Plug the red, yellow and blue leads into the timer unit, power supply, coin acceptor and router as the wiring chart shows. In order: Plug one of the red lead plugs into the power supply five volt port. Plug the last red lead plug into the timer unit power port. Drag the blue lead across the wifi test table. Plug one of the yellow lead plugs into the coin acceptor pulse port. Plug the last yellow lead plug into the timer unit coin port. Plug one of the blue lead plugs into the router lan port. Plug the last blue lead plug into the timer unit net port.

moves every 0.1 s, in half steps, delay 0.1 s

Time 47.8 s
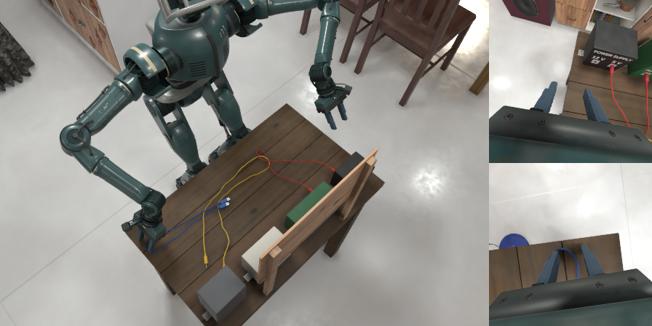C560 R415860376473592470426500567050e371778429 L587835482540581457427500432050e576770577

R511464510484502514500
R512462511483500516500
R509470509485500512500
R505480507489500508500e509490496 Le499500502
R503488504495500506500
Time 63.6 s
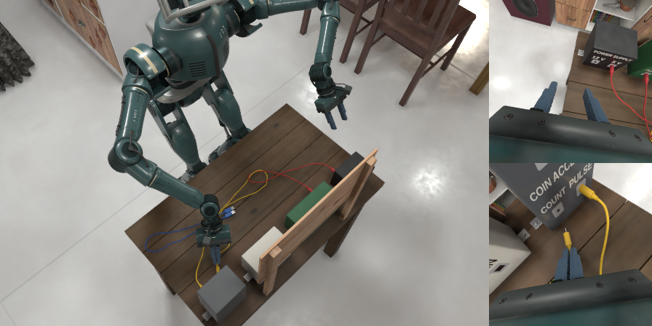C560 R476861360511581442402500481002e410778415 L587835482540581457427500432050e576769577

R501502507500492500500
R501500503500496500530
hold
R500500500
hold
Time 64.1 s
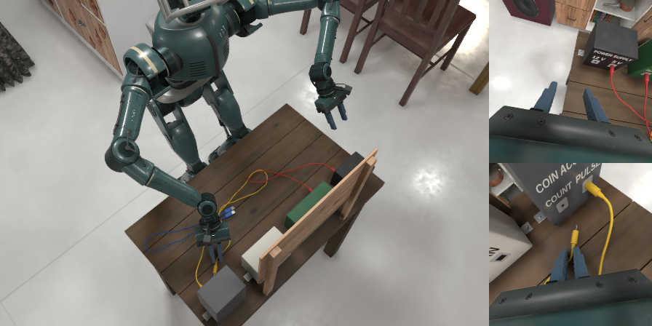C560 R476861361513581443403500477022e408778416 L587835482540581457427500432050e576769577

hold
hold
hold
hold
R499500497500504500500
R496500494500508500500
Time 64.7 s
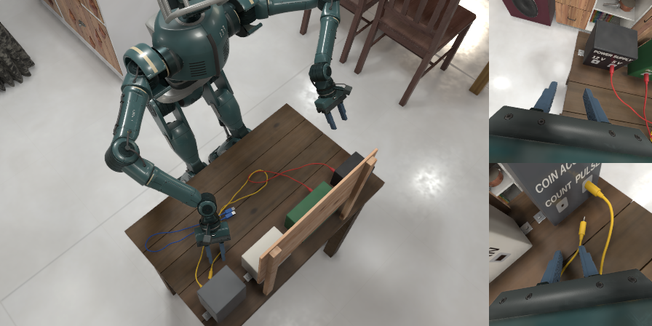C560 R476861361513581443403500477032e408778416 L587835482540581457427500432050e576769577

R494500490500516500500
R489500486500522500500
R487500482500528500500
R486500479500534500500
R487500478500532500500
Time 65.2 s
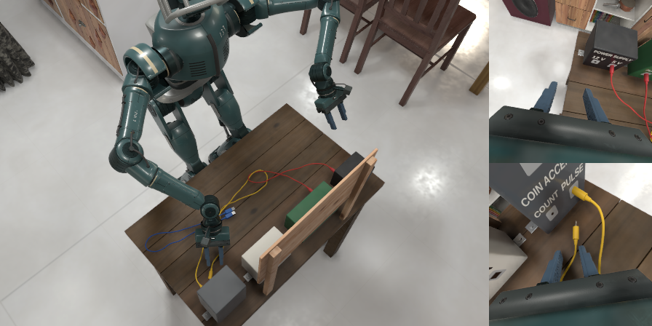C560 R473861357501581441400500497032e413779415 L587835482540581457427500432050e576769577

R488500476500528500500
R489502477500522500500
R494502477500516500500
R497500483500510500500
R497500492
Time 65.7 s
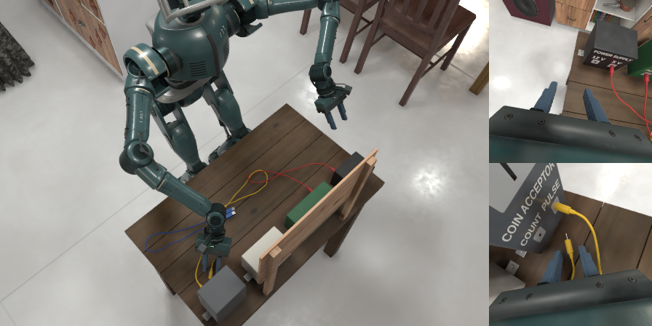C560 R471861351489581442402500519032e419782415 L587835482540581457427500432050e576769577

hold
hold
hold
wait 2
R499500497500498500500
R500500496500494500500
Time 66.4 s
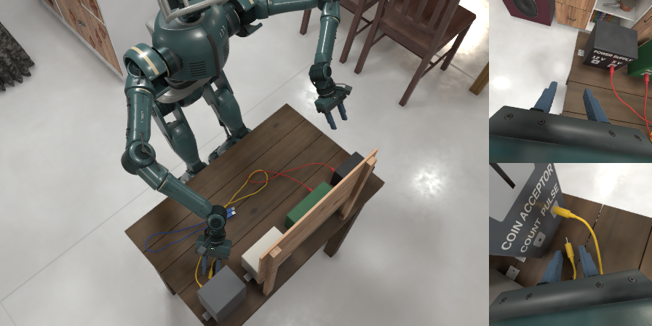C560 R471861350489581442402500519032e419782416 L587835482540581457427500432050e576769577

R501500494500490500500
R501500494500490500500
R500500496500492500500
hold
hold
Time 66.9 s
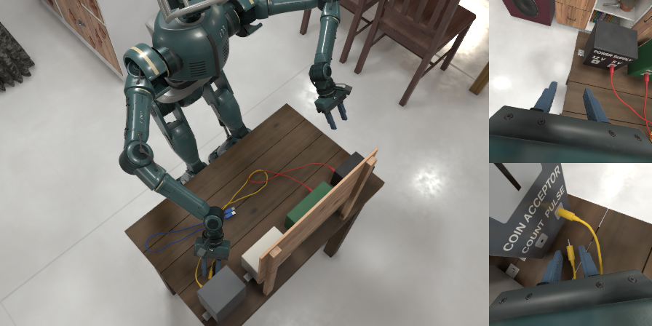C560 R471861349493581442401500512032e418782415 L587835482540581457427500432050e576769577

R500500500500500500468
hold
hold
hold
hold
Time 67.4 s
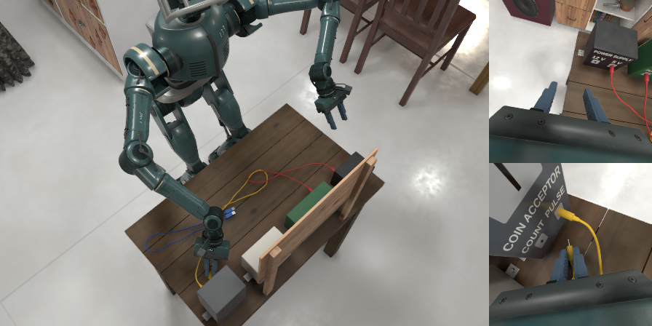C560 R471861349493581442401500512010e418782415 L587835482540581457427500432050e576769577

hold
R500498500
R500490500
R502476501e496480500
R504456504500498500500
R511440510500496500500
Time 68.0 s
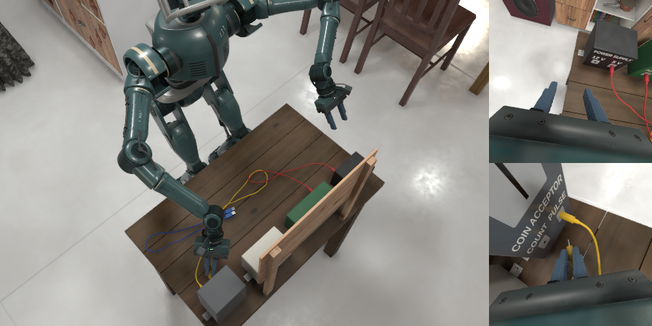C560 R471856349493581442401500512010e416778415 L587835482540581457427500432050e576769577

R529446531500488500500
R549460554500482500500
R562478567500478500500
R568492570500476500500e515490501
R569500571500474500500e524492501
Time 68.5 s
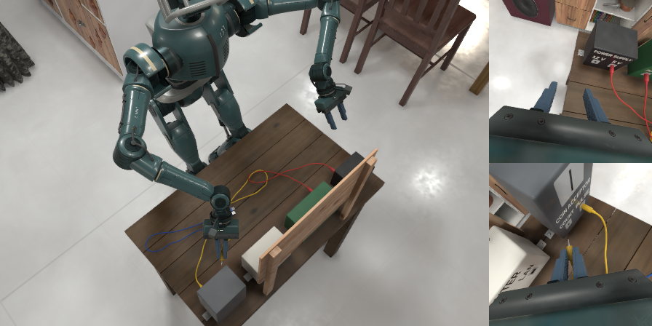C560 R485847364503581441400500494010e416773415 L587835482540581457427500432050e576769577

R569500573500474500500e526490502
R569500573500474500500e530494502
R569500573500476500500e532498503
R569502573500476500500e540496505
R569502573500474500500
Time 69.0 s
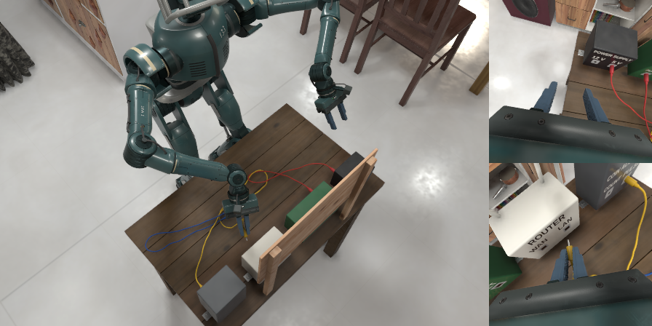C560 R503847384517581443404500471010e425771416 L587835482540581457427500432050e576770577

R569500573500474500500
R568500575503474499500
R566500574503474499500
R569500573500474500500e549496514
R569500573500476500500e558496518
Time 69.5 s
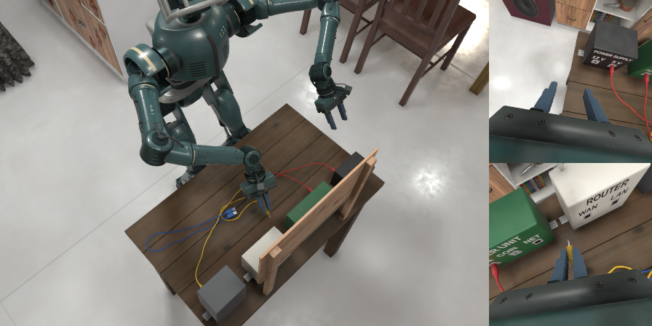C560 R522847404531581450414500448010e438772419 L587835482540581457427500432050e576770577

R569498573500476500500
R565502566500476500500
R561508556501478498500
R553518529501486498500
R541526503500492500500
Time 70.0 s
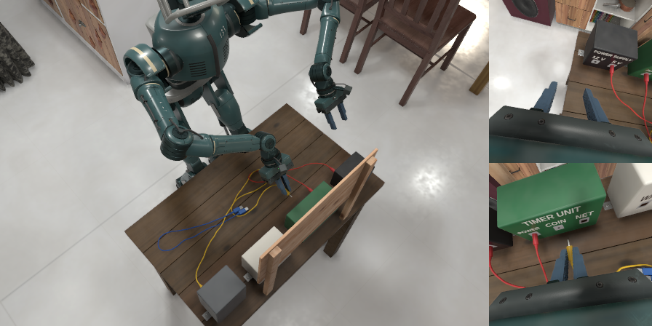C560 R539849420540581457426500433010e451774424 L587835482540581457427500432050e576770577

R526522488
R515514488
R509506491
R505502494
hold
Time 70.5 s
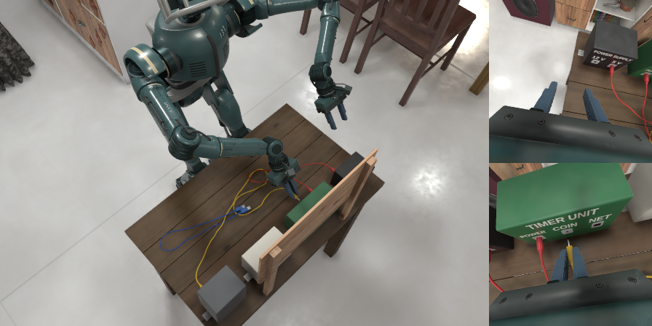C560 R544852417541581457427500431010e454777426 L587835482540581457427500432050e576770577

hold
R500500500
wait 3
R504502496
R510502489e509500505
R511502488e510496507
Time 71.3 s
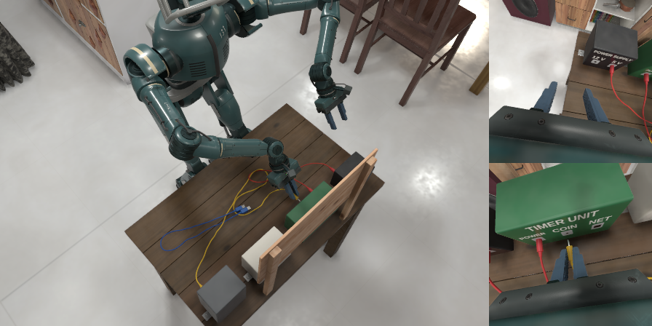C560 R544853416540581457427500431010e455778426 L587835482540581457427500432050e576769577

R510500489e509500505
R507500490
R507500490
R511500488498500499500
R512498486
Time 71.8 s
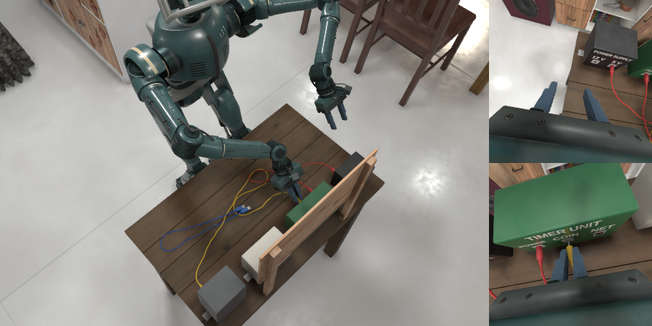C560 R547853413541581457427500431010e457778427 L587835482540581457427500432050e576770577

R512496481496500498500
R514496478495500497500
R515494474
R514492471493502496500
R516492468492502494500
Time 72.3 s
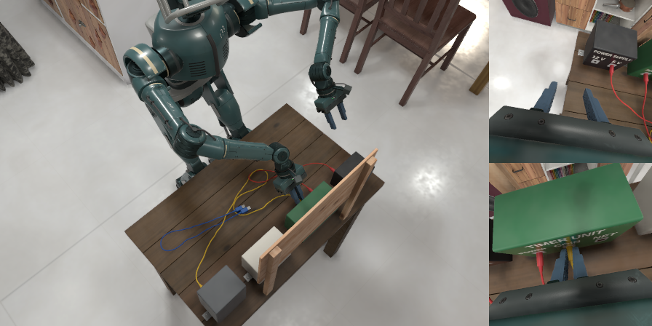C560 R549853412540581457428499431010e458779428 L587834482540581457427500432050e576770577

R518492464
hold
hold
hold
R514494471
R512494477494502495500
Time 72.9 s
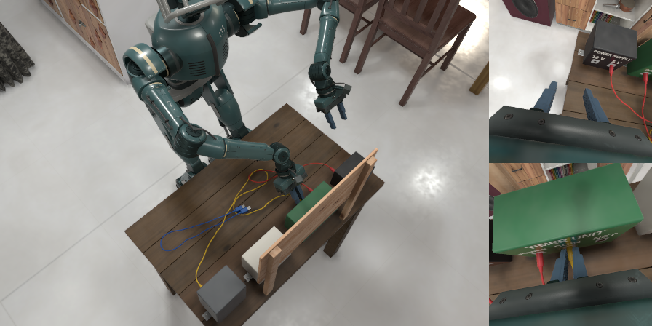C560 R549853412540581457428499431010e458779428 L587834482540581457427500432050e576770577

R508496484497500496500
R505496494499500497500
R504496497499500497500
R503498499
hold
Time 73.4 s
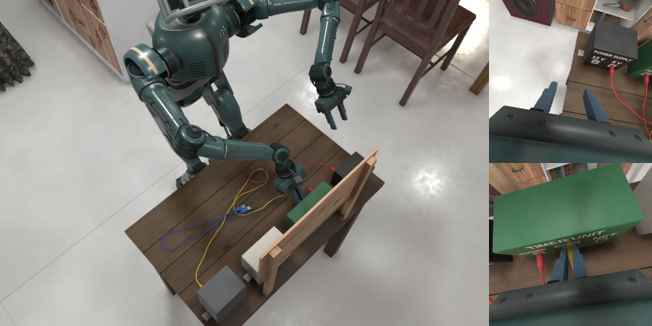C560 R549853412540581457427500431010e458779428 L587835482540581457427500432050e576770577

hold
hold
R502498501500500500522
hold
hold
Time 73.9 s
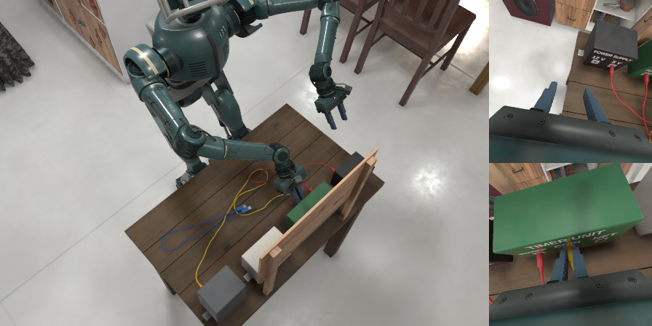C560 R549853412540581457427500431020e458779428 L587835482540581457427500432050e576770577

hold
hold
hold
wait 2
R496490504
R488478510
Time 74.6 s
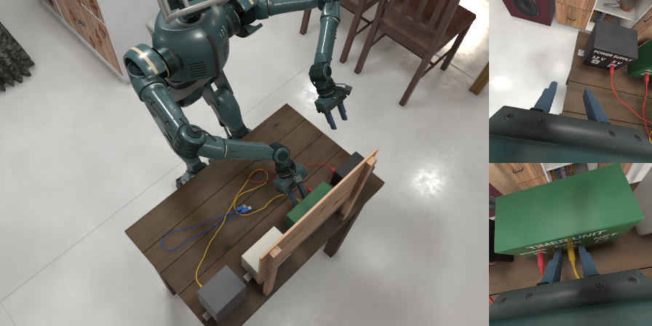C560 R549852412540581457427500431032e457778428 L587835482540581457427500432050e576770577

R478460520500498500500
R466452528500494500518e466456483
R453462517500482500500
R446482504500470500500
R445498493500464500500
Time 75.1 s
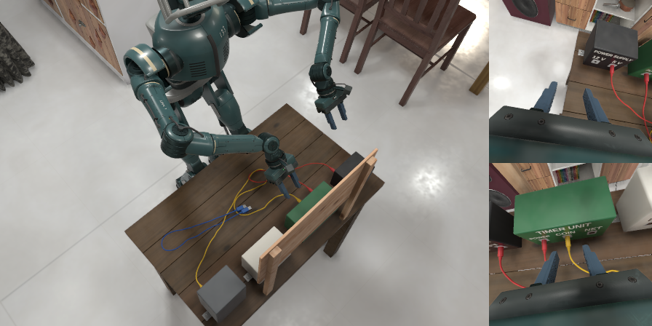C560 R538842416546580463437500422050e445770422 L587835482540581457427500432050e576770577

R447508489500462500500
R450510488502462501500
R451510486502462501500
R451510486499462502500e436492490
R450510488499462502500e445490494
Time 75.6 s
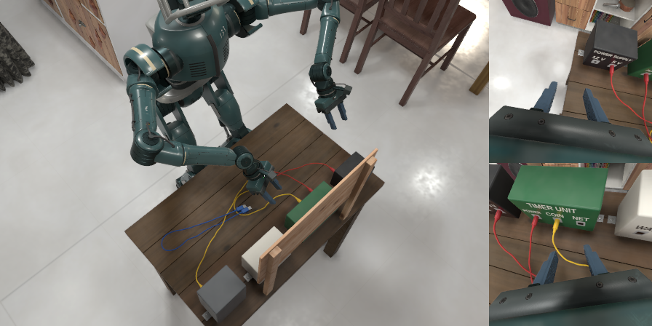C560 R524845413556581481469500405050e425769416 L587835482540581457427500432050e576770577

R450510488500462500500e444494496
R449512490502462501500
R450510488500462500500
R450508488500460500500
R447508489499460502500
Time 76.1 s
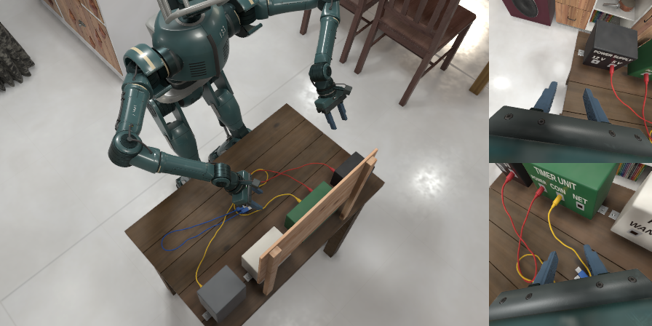C560 R510847410559580502503500400050e409771416 L587835482540581457427500432050e576770577

R447510489499460502500
R449510490500460500500
R449510490500460500500
R450510488500462500500
R452508489500466500500
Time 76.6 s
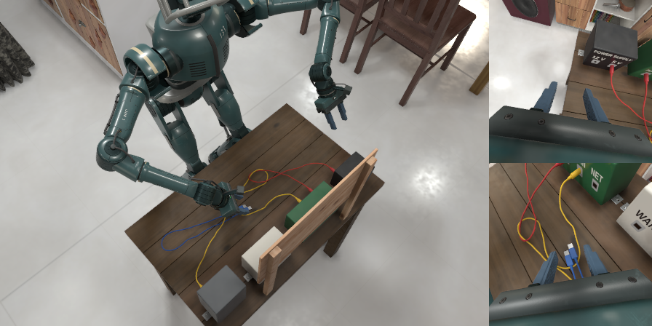C560 R496850406554581523539500408050e399780417 L587835482540581457427500432050e576770577

R460506491500472500500
R472504493500478500500
R484504496500486500500
R492502498
R496502498500498500500
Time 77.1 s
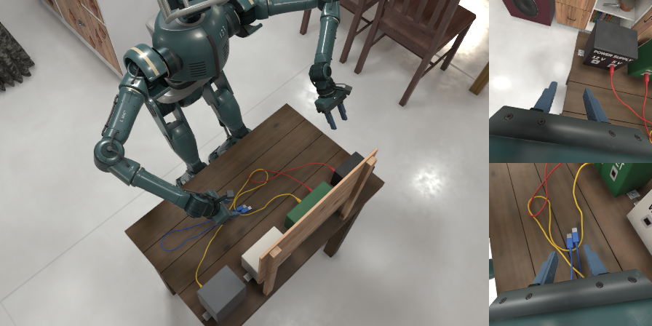C560 R489851405550581532554500416050e397782418 L587835482540581457427500432050e576770577

hold
hold
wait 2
R502504501499502502460
R503508504499504502500
R503510504500504500500
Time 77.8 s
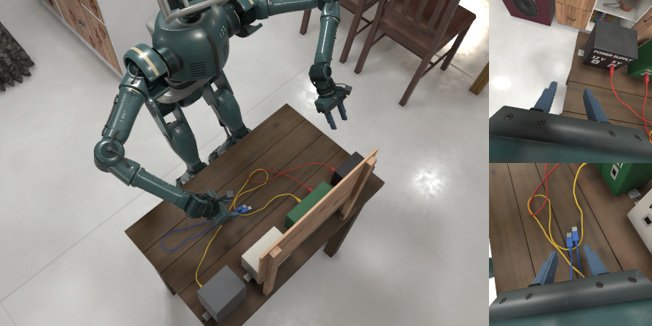C560 R489852405550581531553500415044e397782417 L587835482540581457427500432050e576770577

R503512504500506500500
R504512502500506500500
R504512502500506500500
R504512504500506500500
R504512504500506500500
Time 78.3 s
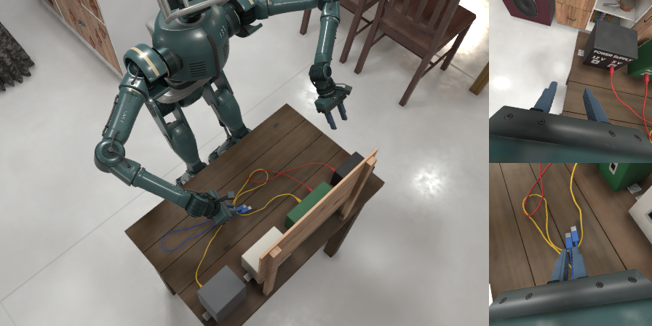C560 R490855406551581529549500413010e397783418 L587835482540581457427500432050e576770577

R504512502500506500500
R502512501500504500500
R502514501
R502518501500502500500
R500516500
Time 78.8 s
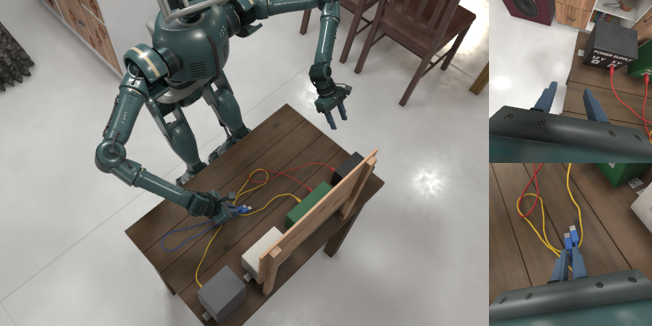C560 R491858406552581527546500411010e398784417 L587835482540581457427500432050e576770577

R500510500
hold
R500502500
R500502500500500500490
hold
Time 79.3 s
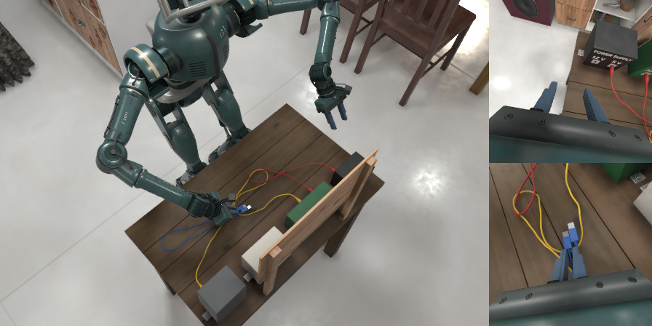C560 R491860406552581526545500411010e398785417 L587835482540581457427500432050e576770577

hold
hold
R499500502
R499490502
R500478500
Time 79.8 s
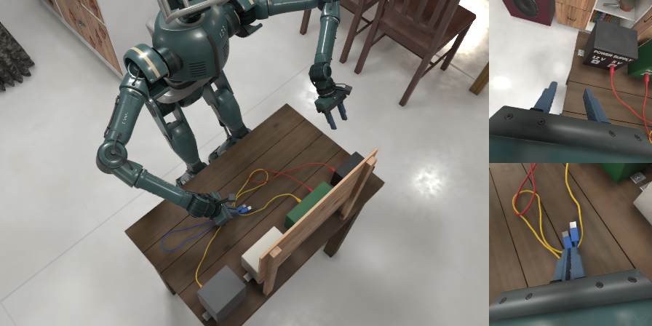C560 R491860406552581526545500411005e398784418 L587835482540581457427500432050e576770577

R500464496500504500500
R501458489500512500500
R503474481500522500500e485480504
R503492472500530500500e493484501
R502502470500534500500e493486501
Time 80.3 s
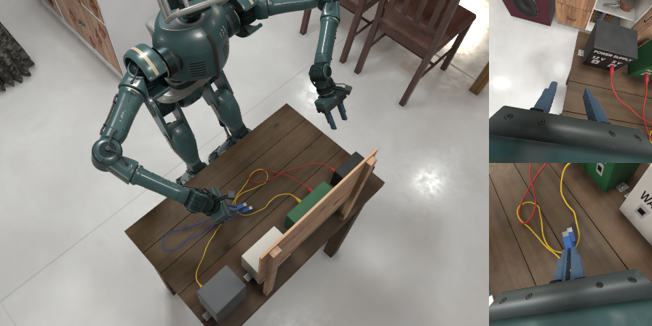C560 R491852403555581520534500406005e395780418 L587835482540581457427500432050e576769577

R502502470500536500500
R503500468498538499500
R501502467498538499500
R501502467500536500500
R500502469500536500500
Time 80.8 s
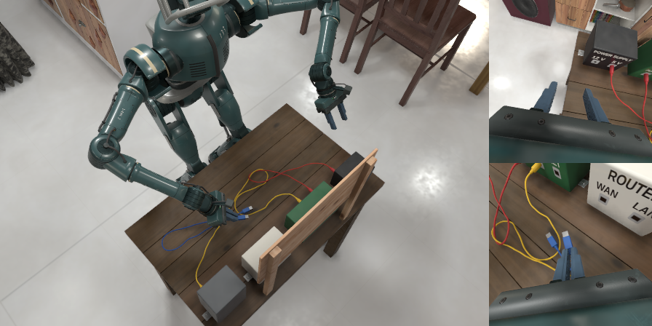C560 R491853394559581499500500400005e395777418 L587835482540581457427500432050e576770577

R502502470500536500500
R503502472500534500500
R501510476500528500500e508502497
R500518482500520500500
R498528490
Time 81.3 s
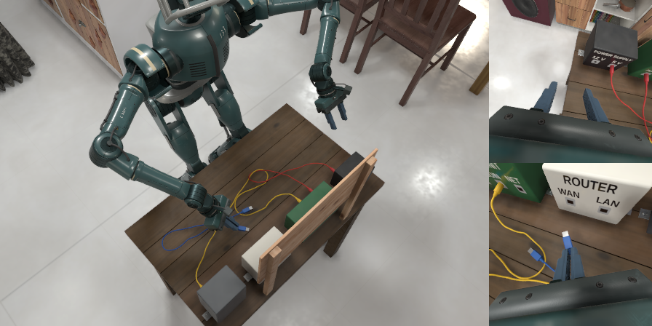C560 R492855387556581483471500404005e398776417 L587835482540581457427500432050e576769577

R499530497500504500500
R498522499
R500512500500500500528
R500506500
hold
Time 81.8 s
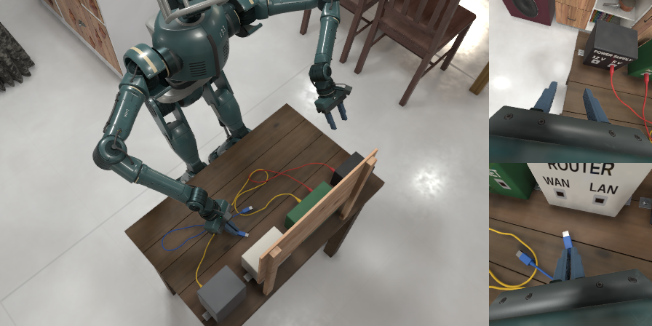C560 R492860387556581481468500405013e399778417 L587835482540581457427500432050e576769577

hold
hold
hold
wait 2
R508500497500502500500
R514502494
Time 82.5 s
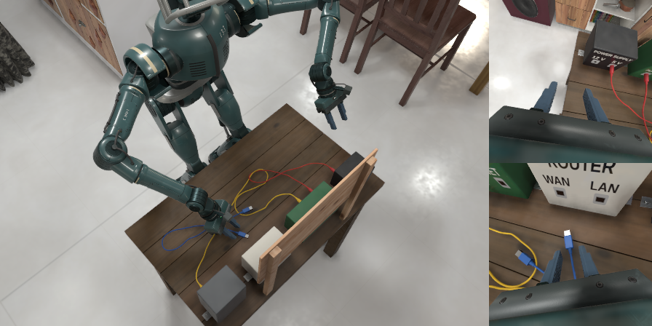C560 R492860386556581481468500405033e400778417 L587835482540581457427500432050e576769577

R521504490500502500500
R523504489500504500500
R517504493
R508504497
R503504499
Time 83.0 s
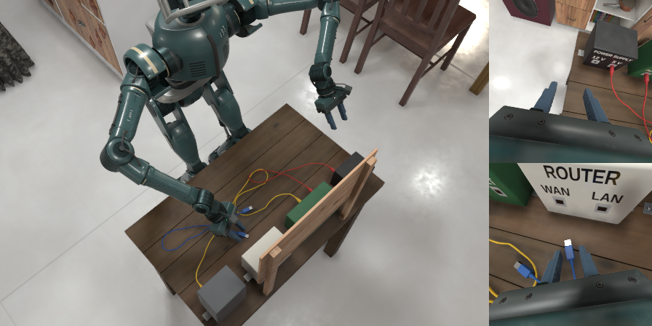C560 R497861384555581480466500406033e405779416 L587835482540581457427500432050e576769577

R503504499
hold
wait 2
R503504499500500500468
hold
hold
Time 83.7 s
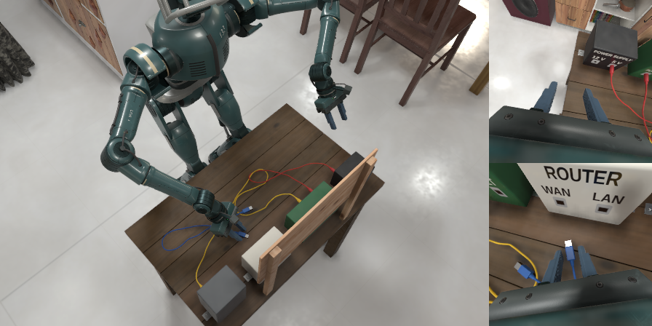C560 R497861385555581480466500406020e405779416 L587835482540581457427500432050e576769577

hold
hold
hold
R499502497
R498494499
R498480499
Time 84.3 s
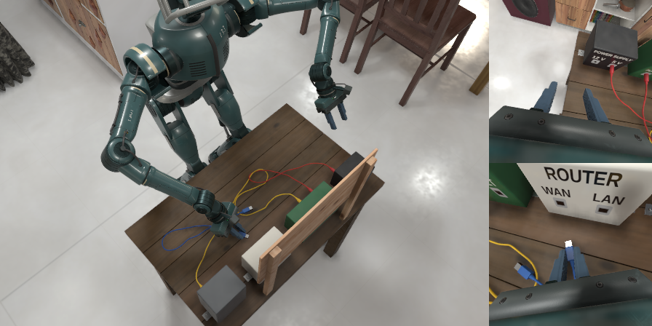C560 R497861384555581480466500406014e405779416 L587835482540581457427500432050e576770577

R500454500500502500500
R497436496500506500500
R491442491500518500500
R488460485500530500500e489474504
R485478481500536500500e502482501
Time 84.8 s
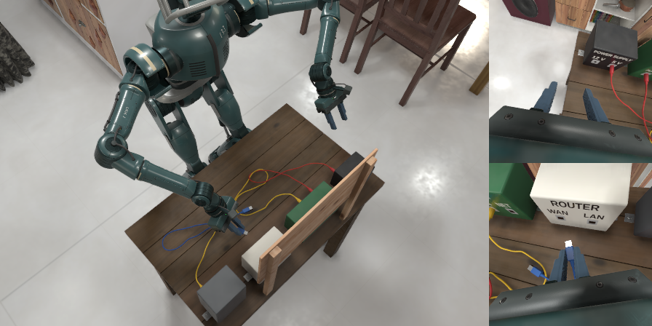C560 R495848382552581473454500411014e401773417 L587835482540581457427500432050e576769577

R485492481500536500500
R486502479500536500500
R491506478498534499500
R504520475500524500500
R514528471500514500500
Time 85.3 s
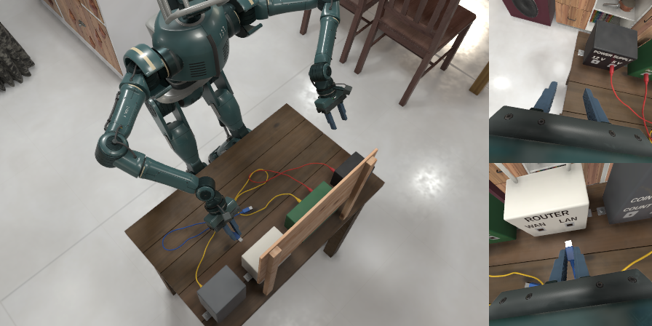C560 R493849376542581458430500429014e404773416 L587835482540581457427500432050e576770577

R516524477500508500500
R514516485
R509508491
R505502494
hold
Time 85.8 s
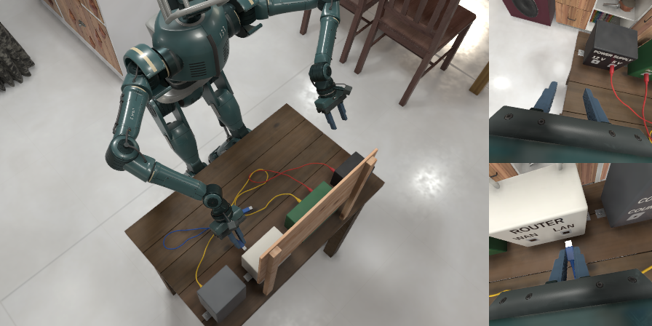C560 R496853372540581457427500432014e409775416 L587835482540581457427500432050e576770577

hold
hold
R500500500
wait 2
R504500496499498497500
R508500493496498496500
R511500492496498496500
R511500492497500496500
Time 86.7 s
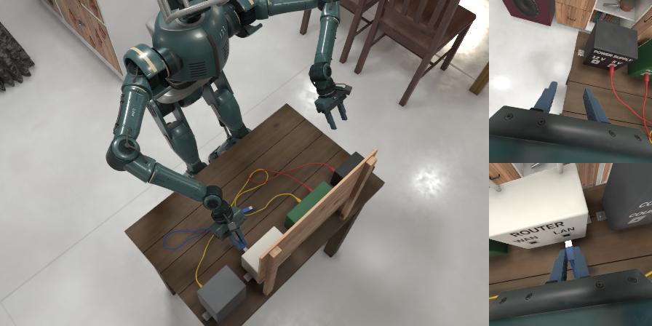C560 R497853371542579456428500431014e410776415 L587835482540581457427500432050e576770577

R509500491
R509498491498500499500
R510498489e516494499
R512500486
R514496485498498499500
